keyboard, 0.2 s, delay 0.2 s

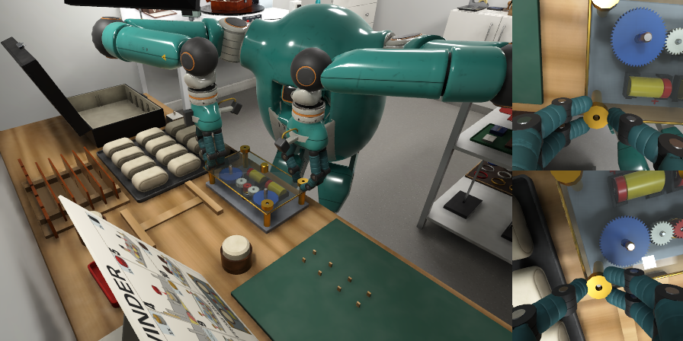R -109 414 644, 0 100 0, 50 0 -86, 14, tips 0 -17 145, 12 14 146, -12 15 146. L 96 414 566, 1 100 1, -67 0 74, 13, tips 0 17 145, 12 -13 146, -12 -14 146. Base. Camera 1291, 0 57 82, 100 1 0

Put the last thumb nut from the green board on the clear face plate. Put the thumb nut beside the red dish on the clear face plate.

R> d1 e25 x14 thumb 0 -2 1 L> e25 x13
